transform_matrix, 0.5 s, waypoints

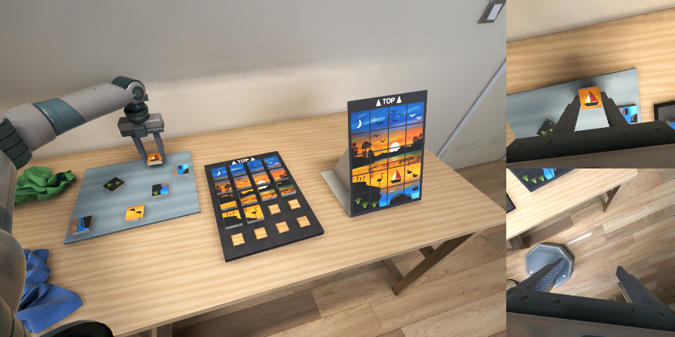R 386 -461 274, 0 0 -100, 0 -100 0, 128. L 644 560 42, 0 0 -100, 50 -86 0, 49. Base. Head 17 44. Camera 133 24 611, 69 21 -70, 29 -96 0
right matrix: 1.000 0.001 -0.003 0.386 0.001 -1.000 0.002 -0.461 -0.003 -0.002 -1.000 0.274; gripper: 0.128
left matrix: 0.865 0.502 -0.004 0.644 0.502 -0.865 0.001 0.560 -0.003 -0.003 -1.000 0.042; gripper: 0.049
base: 0.000 0.000 0.000
head: 0.297 0.767

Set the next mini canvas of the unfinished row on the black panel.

right matrix: 1.000 0.001 -0.002 0.386 0.001 -1.000 0.002 -0.461 -0.002 -0.002 -1.000 0.274
left matrix: 0.860 0.510 -0.004 0.627 0.510 -0.860 0.002 0.462 -0.002 -0.004 -1.000 0.072; gripper: 0.043
